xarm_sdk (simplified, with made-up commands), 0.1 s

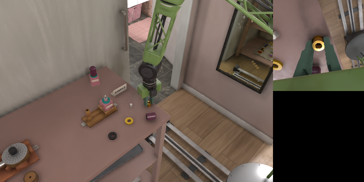R 782 -110 855, 0 0 -100, -74 -67 0, 24. Base. Camera 693 659 1689, 14 -71 -69, -98 -19 0
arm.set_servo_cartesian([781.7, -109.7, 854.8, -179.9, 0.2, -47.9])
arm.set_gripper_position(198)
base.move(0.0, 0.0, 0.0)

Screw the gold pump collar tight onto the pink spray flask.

arm.set_servo_cartesian([783.7, -109.3, 866.8, -179.9, 0.2, -46.9])
arm.set_gripper_position(2)
base.move(0.0, 0.2, 0.0)
